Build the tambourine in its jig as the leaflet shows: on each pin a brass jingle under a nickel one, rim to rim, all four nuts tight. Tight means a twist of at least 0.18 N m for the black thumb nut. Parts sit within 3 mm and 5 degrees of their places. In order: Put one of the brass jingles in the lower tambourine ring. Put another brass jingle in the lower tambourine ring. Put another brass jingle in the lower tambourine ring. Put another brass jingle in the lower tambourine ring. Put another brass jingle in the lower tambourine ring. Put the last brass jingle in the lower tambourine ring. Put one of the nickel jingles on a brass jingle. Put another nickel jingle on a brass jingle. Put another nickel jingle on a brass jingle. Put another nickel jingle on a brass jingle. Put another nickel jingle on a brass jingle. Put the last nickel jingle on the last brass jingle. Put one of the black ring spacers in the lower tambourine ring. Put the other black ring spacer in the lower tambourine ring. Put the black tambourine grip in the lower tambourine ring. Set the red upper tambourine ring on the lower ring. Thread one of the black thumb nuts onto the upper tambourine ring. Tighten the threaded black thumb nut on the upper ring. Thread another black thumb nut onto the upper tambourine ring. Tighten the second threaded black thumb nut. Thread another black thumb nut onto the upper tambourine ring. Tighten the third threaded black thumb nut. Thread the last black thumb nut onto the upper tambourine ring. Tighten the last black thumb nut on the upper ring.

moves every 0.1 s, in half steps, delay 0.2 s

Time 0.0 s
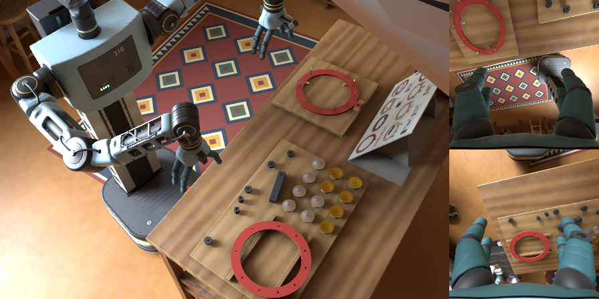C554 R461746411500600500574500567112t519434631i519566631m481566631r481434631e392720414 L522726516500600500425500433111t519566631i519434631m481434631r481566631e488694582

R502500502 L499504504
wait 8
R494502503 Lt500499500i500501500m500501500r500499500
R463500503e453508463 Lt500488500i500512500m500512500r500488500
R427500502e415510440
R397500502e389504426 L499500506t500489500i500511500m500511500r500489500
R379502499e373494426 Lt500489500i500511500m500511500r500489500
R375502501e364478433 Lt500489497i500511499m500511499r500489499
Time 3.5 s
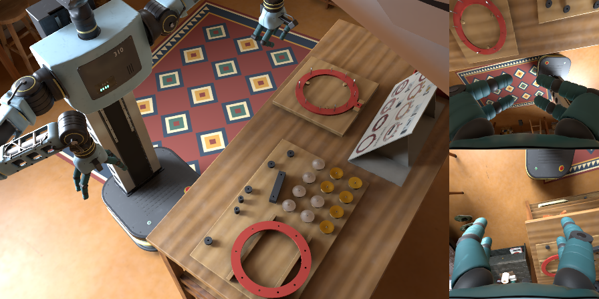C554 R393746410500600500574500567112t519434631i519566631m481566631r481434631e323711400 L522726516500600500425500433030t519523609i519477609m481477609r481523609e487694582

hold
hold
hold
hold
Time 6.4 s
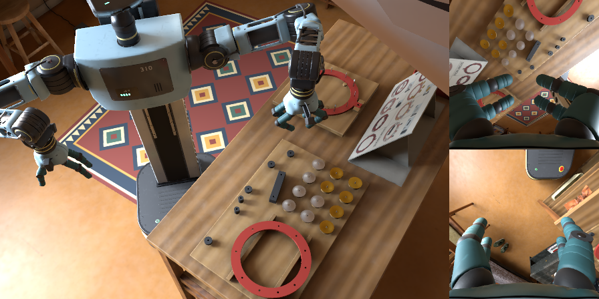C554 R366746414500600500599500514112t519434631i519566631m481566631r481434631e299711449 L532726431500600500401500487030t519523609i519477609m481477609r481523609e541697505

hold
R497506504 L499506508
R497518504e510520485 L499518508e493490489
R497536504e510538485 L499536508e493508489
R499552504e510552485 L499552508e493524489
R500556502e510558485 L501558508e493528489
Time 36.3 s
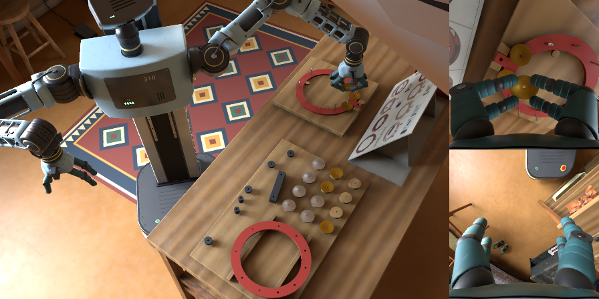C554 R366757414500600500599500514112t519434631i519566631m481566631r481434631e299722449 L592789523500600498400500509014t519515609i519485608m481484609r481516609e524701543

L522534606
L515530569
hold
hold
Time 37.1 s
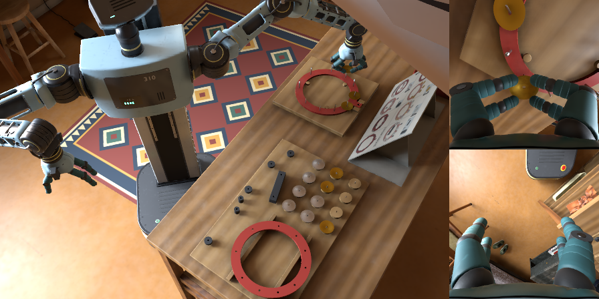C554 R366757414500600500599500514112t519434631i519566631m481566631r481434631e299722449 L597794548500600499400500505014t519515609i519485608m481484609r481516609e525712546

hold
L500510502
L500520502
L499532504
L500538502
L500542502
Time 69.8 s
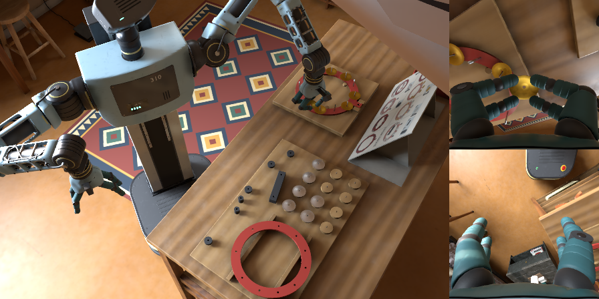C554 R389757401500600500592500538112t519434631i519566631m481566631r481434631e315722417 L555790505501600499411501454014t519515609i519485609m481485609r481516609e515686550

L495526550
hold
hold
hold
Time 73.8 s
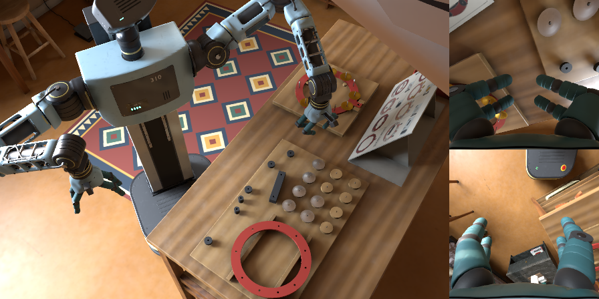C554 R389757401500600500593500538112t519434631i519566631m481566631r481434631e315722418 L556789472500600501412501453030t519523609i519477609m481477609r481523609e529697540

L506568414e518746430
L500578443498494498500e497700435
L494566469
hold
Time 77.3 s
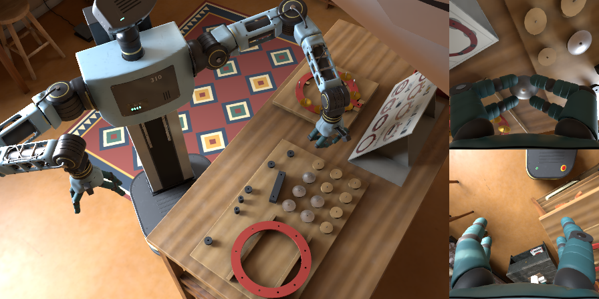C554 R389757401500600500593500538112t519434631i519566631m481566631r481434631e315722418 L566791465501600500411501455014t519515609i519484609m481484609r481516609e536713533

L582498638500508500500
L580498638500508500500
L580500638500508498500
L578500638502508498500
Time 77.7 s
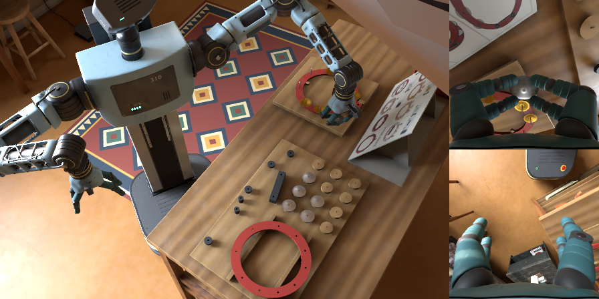C554 R389757401500600500592500538112t519434631i519566631m481566631r481434631e315722418 L578789485500600499409500459014t519515609i519484608m481484609r481516609e531700538

L578504638502508498500
L576508636502508498500
L570520625502508498500
L558534605502508498500
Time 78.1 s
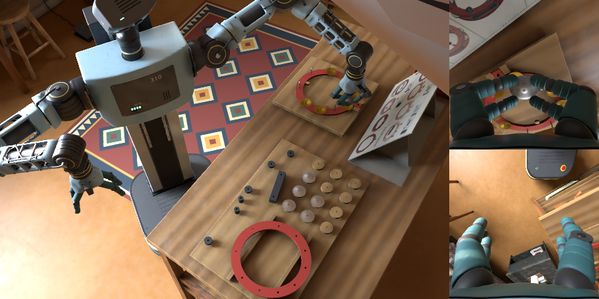C554 R389757401500600500592500538112t519434631i519566631m481566631r481434631e315722418 L591789506500600499407500462014t519515609i519484608m481484609r481516609e529700542

L540538576
L520528545502504498500
hold
L499506508
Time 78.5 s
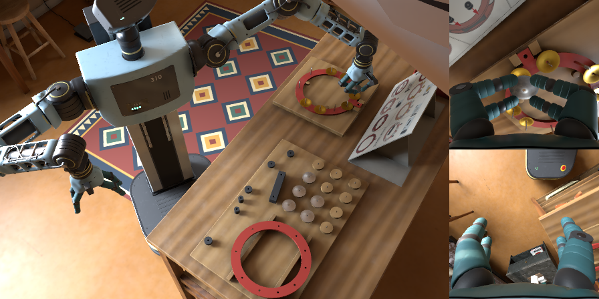C554 R389757401500600500592500538112t519434631i519566631m481566631r481434631e315722418 L601794522500600499406500466014t519515609i519484608m481484609r481516609e531707542

hold
hold
hold
hold
hold
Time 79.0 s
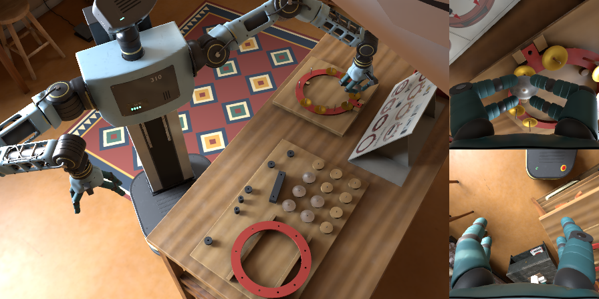C554 R389757401500600500592500538112t519434631i519566631m481566631r481434631e315722418 L601795523501600500406501466014t519515608i519484608m481484609r481516609e532708542

L494498499
hold
hold
hold
hold
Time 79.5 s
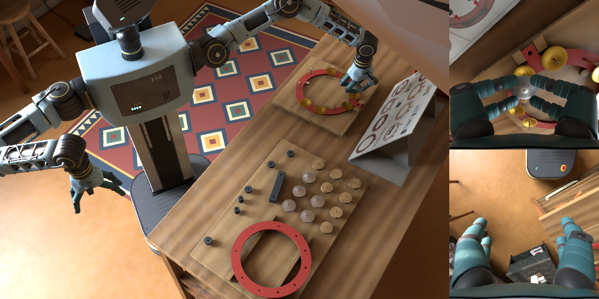C554 R389757401500600500592500538112t519434631i519566631m481566631r481434631e315722417 L601795523501600500406501466014t519515608i519484608m481484609r481516609e532708542

L496510501
L496520501
L496532501
L496538501
L494536501
L496530501
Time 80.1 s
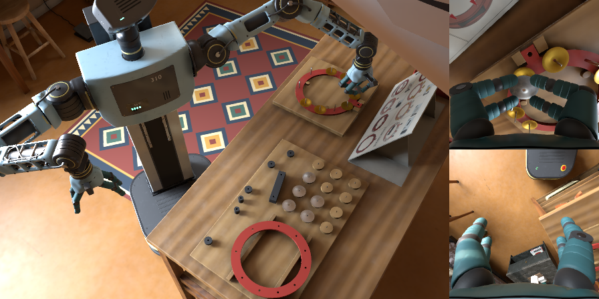C554 R389757401500600500592500538112t519434631i519566631m481566631r481434631e315722417 L601797523501600500406501466014t519515608i519484608m481484609r481516609e532709542

L496522501
L495518503
hold
L495506503
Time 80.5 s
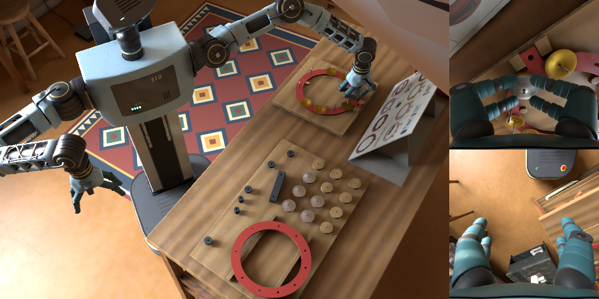C554 R389757401500600500592500538112t519434631i519566631m481566631r481434631e315722418 L601802523501600500406501466014t519515608i519484608m481484609r481516609e533712541

hold
hold
hold
Li500502499r500498499
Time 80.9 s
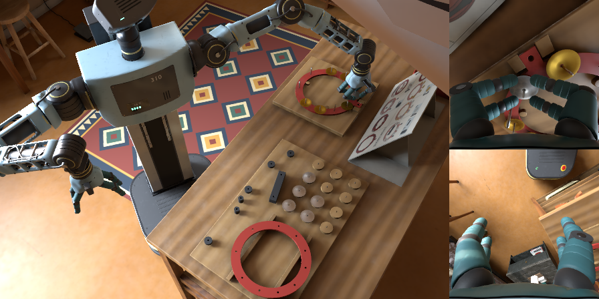C554 R389757401500600500592500538112t519434631i519566631m481566631r481434631e315722418 L601804523501600500406501466014t519515608i519484608m481484609r481516609e533712540

Lt500503500i500498500m500499499r500502499
Lt500507500i500494500m500494500r500506500
Lt500508501i500493501m500493501r500507501
Li500494501m500494501r500506501
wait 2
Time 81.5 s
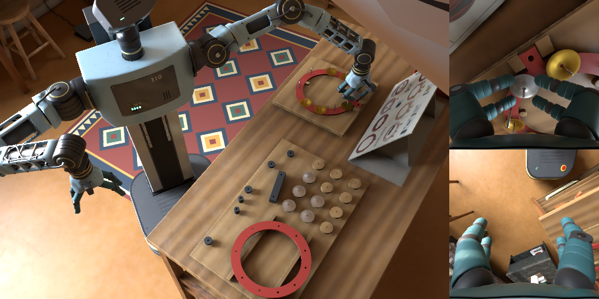C554 R389757401500600500592500538112t519434631i519566631m481566631r481434631e315722418 L601804523501600500406501466026t519522609i519479609m481479609r481521609e533712541

hold
L496484499
L494456497
L484432482500498500500
L466420455500496500500
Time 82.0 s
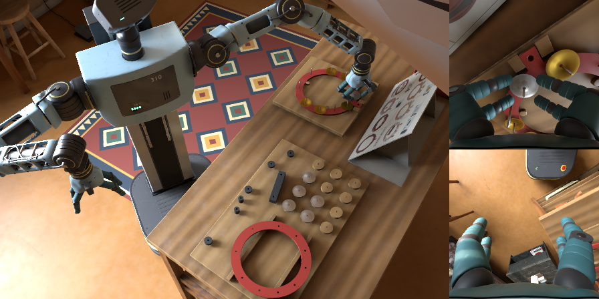C554 R389757401500600500592500538112t519434631i519566631m481566631r481434631e315722418 L601803523501600500406501466030t519523609i519477609m481477609r481523609e533712541

L446428424500494500500
L433450402500494500500e491458491
L423472386500494502500
L420488380498494502500
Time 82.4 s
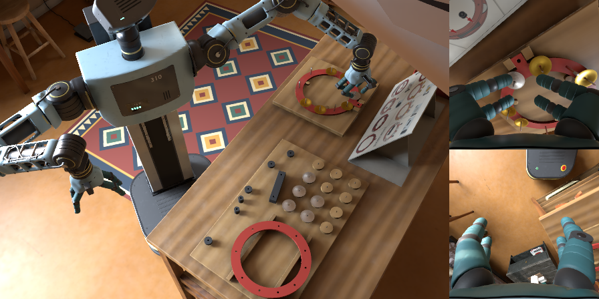C554 R389757401500600500592500538112t519434631i519566631m481566631r481434631e315722417 L596792516501600500407501464030t519523609i519477609m481477609r481523609e530705543

L418496378498494502500
L418498378498494500500
L416500379498494500500
L416500379498494502500
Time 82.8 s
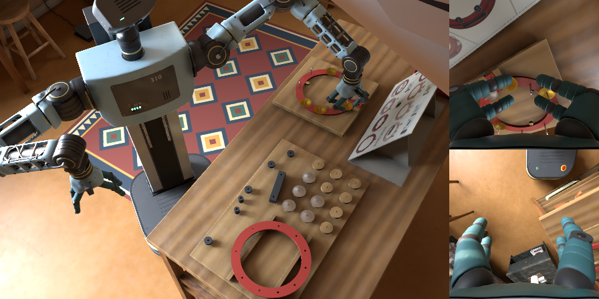C554 R389757401500600500592500538112t519434631i519566631m481566631r481434631e315722417 L585789497501600500408501461030t519523609i519477609m481477609r481523609e529699541

L416500379498494502500
L415500381500494502500
L421500388500494500500e540582457
L427498403e537600465
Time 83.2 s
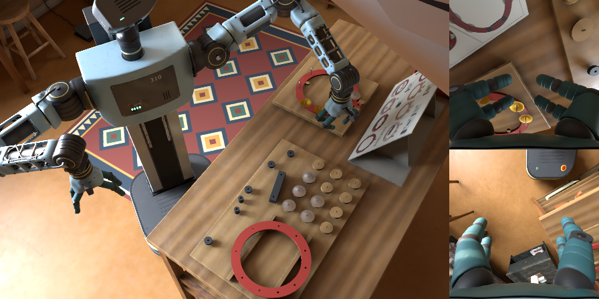C554 R389757401500600500592500538112t519434631i519566631m481566631r481434631e315722417 L572789477501600501409501458030t519523609i519477609m481477609r481523609e531700538

Re512504487 L436500421500496500500e532638472
L445504430498492500500e522708471
L441510417496492499500
L435520402496490499500
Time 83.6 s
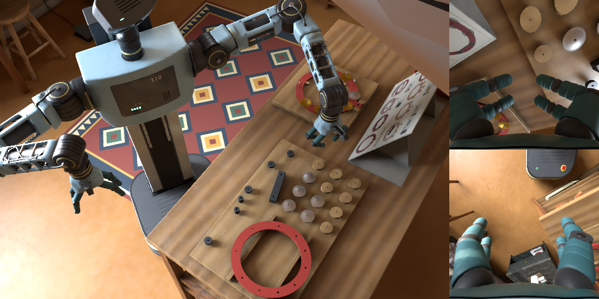C554 R389757401500600500592500538112t519434631i519566631m481566631r481434631e315722417 L561789460501600502410501456030t519523609i519477609m481477609r481523609e536710533

L426540393
L430556395498496498500
L444570422498498498500
L462568454498498498500
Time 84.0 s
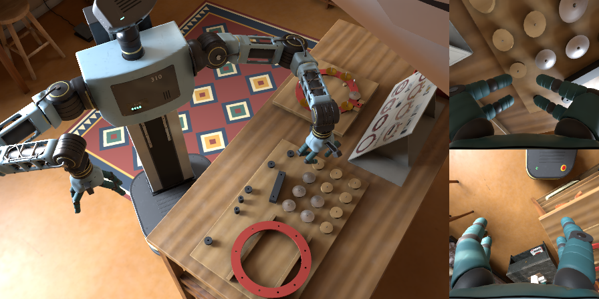C554 R389757401500600500592500538112t519434631i519566631m481566631r481434631e315721418 L553793446500600500413500451030t519523609i519477609m481477609r481523609e537742525

L480548481
hold
L496512501
hold
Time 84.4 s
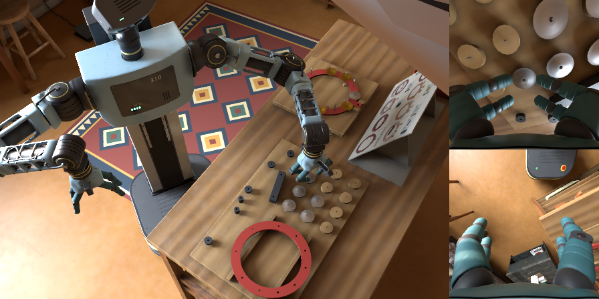C554 R389757401500600500593500538112t519434631i519566631m481566631r481434631e315721418 L547802437501600500413501450030t519523609i519477609m481477609r481523609e534753515

hold
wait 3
L501500506
hold
hold
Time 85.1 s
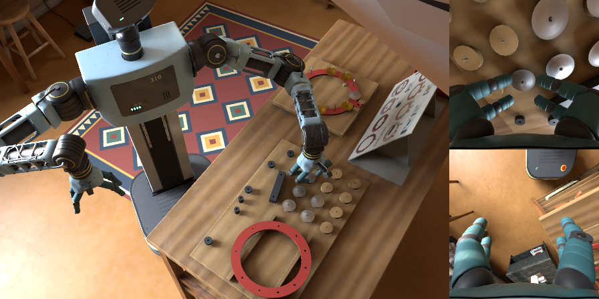C554 R389757401500600500592500538112t519434631i519566631m481566631r481434631e315721418 L547803437501600500413501450030t519523609i519477609m481477609r481523609e533754515

L499502506
L499502506
hold
hold
L499516504
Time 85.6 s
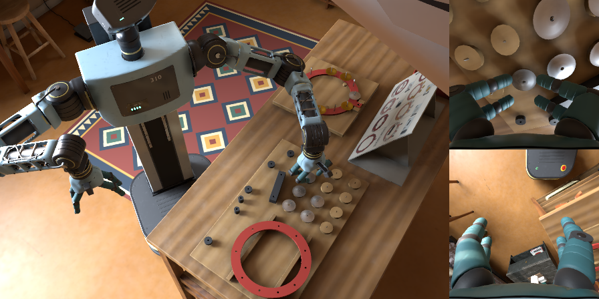C554 R389757401500600500592500538112t519434631i519566631m481566631r481434631e315721418 L547803437501600500413501450030t519523609i519477609m481477609r481523609e534753516

L499528506
L499534506
L499528506
L499518504
hold
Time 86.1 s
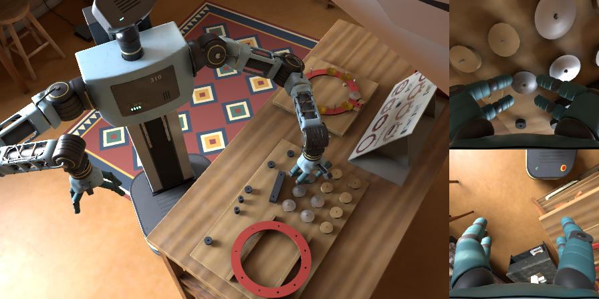C554 R389757401500600500592500538112t519434631i519566631m481566631r481434631e315721418 L547806438501600500413501450030t519523609i519477609m481477609r481523609e533754516

hold
hold
hold
Lt500489500i500511500m500511500r500489500
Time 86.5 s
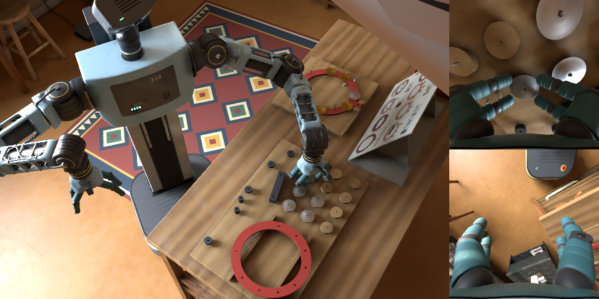C554 R389757401500600500592500538112t519434631i519566631m481566631r481434631e315721418 L548808438501600500413501450030t519523609i519477609m481477609r481523609e533755516

Lt500498499i500503499m500503499r500497499
Lt500496500i500504500m500504500r500496500
Lt500495500i500505500m500505500r500495500
Lt500495500i500505500m500505500r500495500
Lt500495500i500505500m500505500r500495500
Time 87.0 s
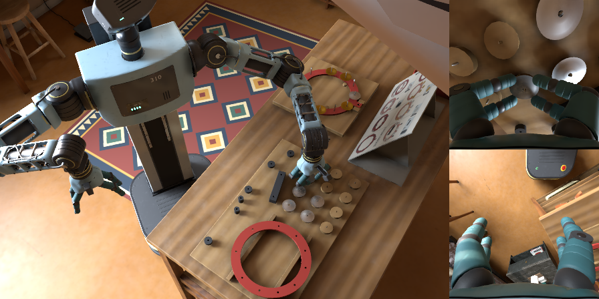C554 R389757401500600500592500538112t519434631i519566631m481566631r481434631e315721418 L548808438501600500413501450021t519519609i519482609m481482609r481518609e533755516

Lt500499498i500502498m500502498r500498498
Lt500498497i500503497m500503497r500497497
L499490506
L499462506500500500500t500498499i500502498m500502498r500498498
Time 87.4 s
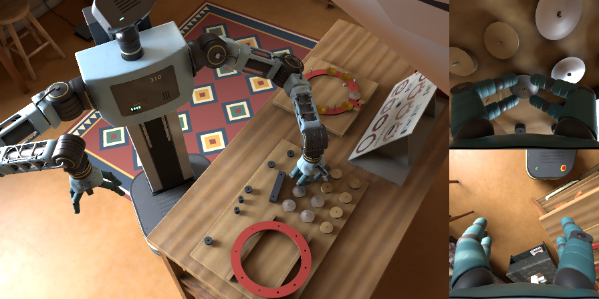C554 R389757401500600500592500538112t519434631i519566631m481566631r481434631e315721418 L547808437501600500413501450015t519516610i519484610m481484610r481516610e533755516

L507430519500502500500
L519402541500504500500t500498499m500503498
L537404572500506500500i500503499r500497499
L556424607500506502500
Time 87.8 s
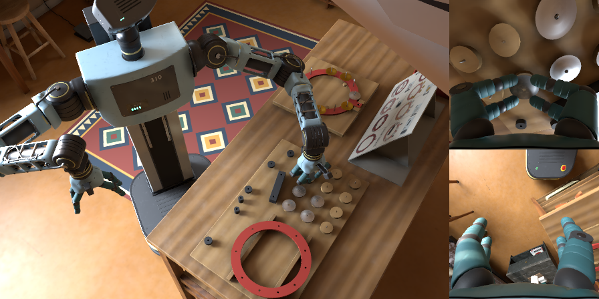C554 R389757401500600500592500538112t519434631i519566631m481566631r481434631e315721418 L548804438501600500413501450015t519516609i519484609m481484609r481516609e534753516

L565452626504508503500i500503498m500504498r500497498e518362587
Re514504490 L560474619502510502500e511304566
L552484604502510500500e498290528
L556490605e482332514
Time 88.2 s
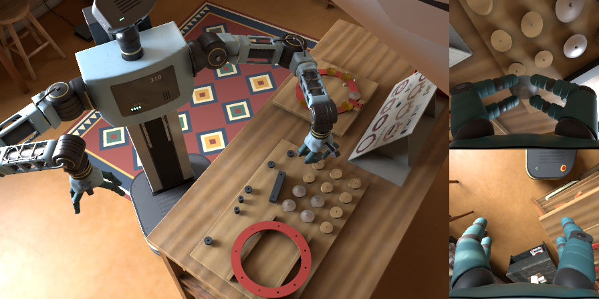C554 R389757401500600500592500538112t519434631i519566631m481566631r481434631e315721418 L555791450501600500412500453015t519516609i519484609m481484609r481516609e537739528

L565490616498506500500e473392517
L573494627496506499500e473432522
L580498636498508500500m500503499r500497499
L582498640500508498500i500502499
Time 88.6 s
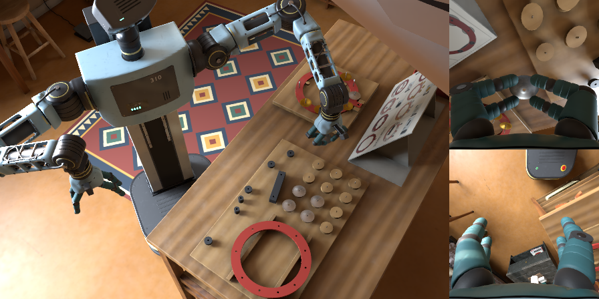C554 R389757401500600500593500538112t519434631i519566631m481566631r481434631e315721418 L564790466500600501410501457015t519515609i519485609m481485609r481516609e534706534

L580500638500508498500
L578502638502508498500
L578508638502508498500
L571520627502508498500
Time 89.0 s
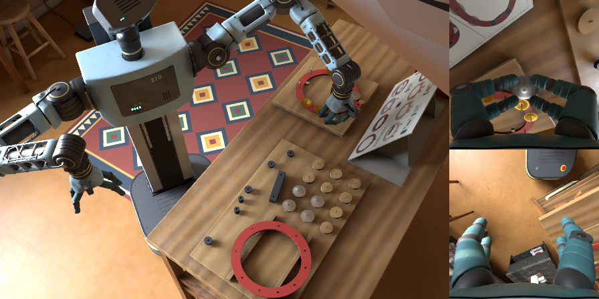C554 R389757401500600500592500538112t519434631i519566631m481566631r481434631e315722418 L577789486500600499408500461015t519515609i519485609m481485609r481516609e529698539

L560536607502508498500t500498499i500503498m500503498r500497498
L542538576
L522528543
hold
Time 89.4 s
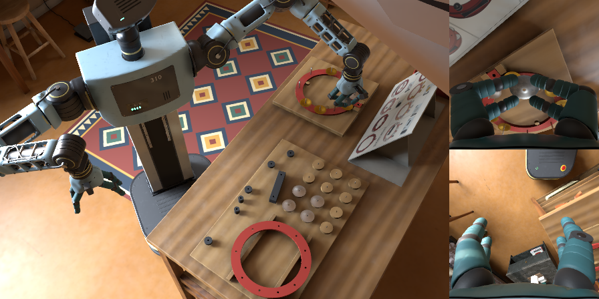C554 R389757401500600500592500538112t519434631i519566631m481566631r481434631e315722418 L589792506500600499406500465014t519515609i519485609m481485609r481515609e529700542

hold
hold
hold
hold
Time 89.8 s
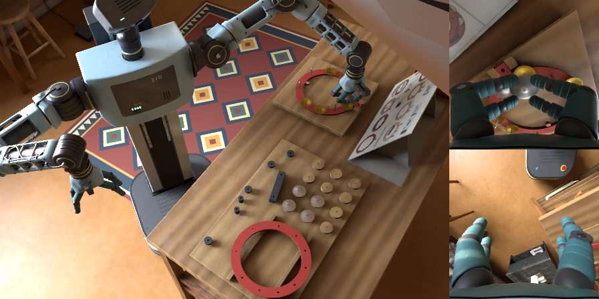C554 R389757401500600500592500538112t519434631i519566631m481566631r481434631e315722418 L592795511501600500406501466014t519515609i519485609m481485609r481515609e530702542

hold
hold
L494500499
hold
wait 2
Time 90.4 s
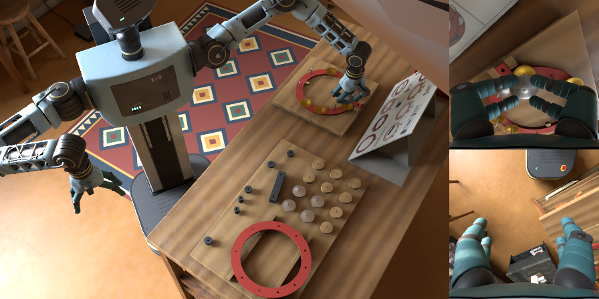C554 R389757401500600500592500538112t519434631i519566631m481566631r481434631e315722417 L592795511501600500406501466014t519515609i519485609m481485609r481515609e530702542

hold
L497510504
L497520504
L497532504
L496536501
L496534501
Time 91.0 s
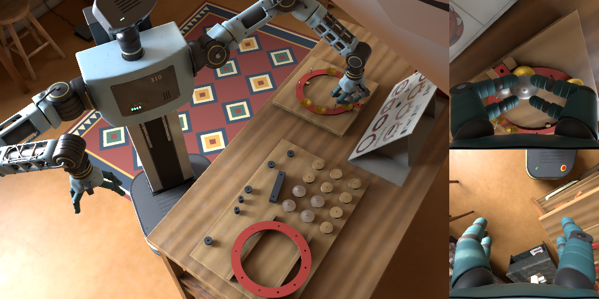C554 R389757401500600500592500538112t519434631i519566631m481566631r481434631e315722418 L592796511501600500406501466014t519515609i519485609m481485609r481515609e530703542

L496530501
L496524501
L496518501
hold
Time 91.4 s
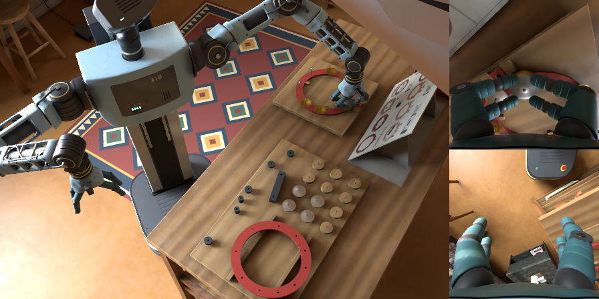C554 R389757401500600500592500538112t519434631i519566631m481566631r481434631e315722418 L592801511501600500406501466014t519515609i519485609m481485609r481515609e531705541

hold
hold
hold
Lt500499499i500502499m500502499r500499499
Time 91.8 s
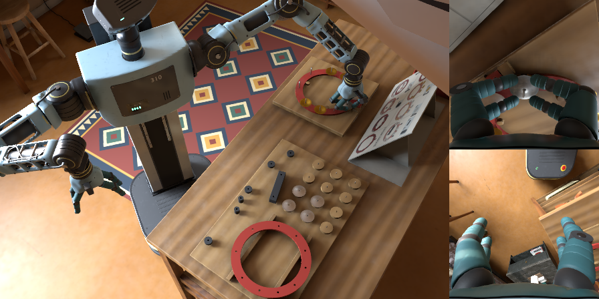C554 R389757401500600500592500538112t519434631i519566631m481566631r481434631e315722418 L592804511501600500406501466014t519515609i519485609m481485609r481515609e532707541

Lt500503500i500498500m500498500r500502500
Lt500506500i500494500m500494500r500506500
Lt500507500i500492500m500492500r500507500
Lt500505500r500506500
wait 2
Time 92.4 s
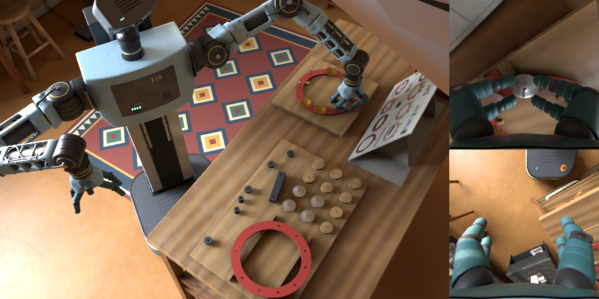C554 R389757401500600500592500538112t519434631i519566631m481566631r481434631e315722418 L592804511501600500406501466024t519521609i519480609m481480609r481520609e532707541

hold
L496486501
L494456499
L484432482500498500500
L466418455500496500500
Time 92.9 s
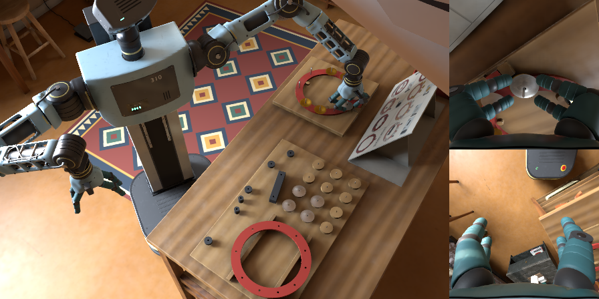C554 R389757401500600500592500538112t519434631i519566631m481566631r481434631e315722418 L592803511501600500406501466030t519523609i519477609m481477609r481523609e532706541

L448428424
L433450402500494500500e501478480
L425472387500494502500e510492471
L420488380498494502500
